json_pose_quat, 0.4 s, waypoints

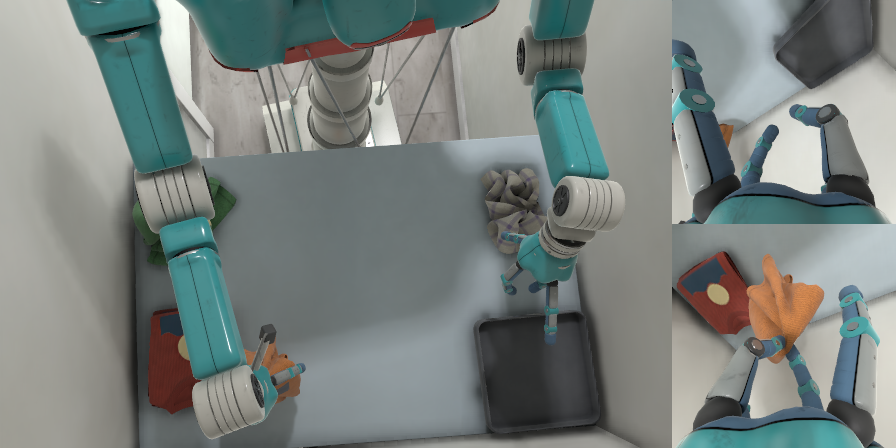R 570 -265 1058, 10 -2 -99, 97 22 9, 0, tips 0 -5 123, 76 0 122, 0 8 125, -75 0 122. L 510 187 1050, 46 -22 -86, 13 98 -18, 22, tips 0 17 123, 96 0 109, 0 -18 123, -96 0 109. Base. Camera 456 -111 1932, -13 3 -99, 22 98 0
{"right": {"position": [0.570, -0.265, 1.058], "rotation": [0.044, 0.626, 0.778, 0.024], "gripper": 0.000, "thumb": [0.000, -0.005, 0.123], "index": [0.076, 0.000, 0.122], "middle": [0.000, 0.008, 0.125], "ring": [-0.075, 0.000, 0.122]}, "left": {"position": [0.510, 0.187, 1.050], "rotation": [0.244, 0.041, 0.963, -0.103], "gripper": 0.022, "thumb": [0.000, 0.017, 0.123], "index": [0.096, 0.000, 0.109], "middle": [0.000, -0.018, 0.123], "ring": [-0.096, 0.000, 0.109]}, "base": [0.000, 0.000, 0.000]}

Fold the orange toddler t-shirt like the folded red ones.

{"right": {"position": [0.573, -0.317, 1.059], "rotation": [0.061, 0.685, 0.725, 0.042], "thumb": [0.000, 0.027, 0.093], "index": [0.075, 0.000, 0.122], "middle": [0.000, -0.036, 0.072]}, "left": {"index": [0.095, 0.000, 0.109]}}
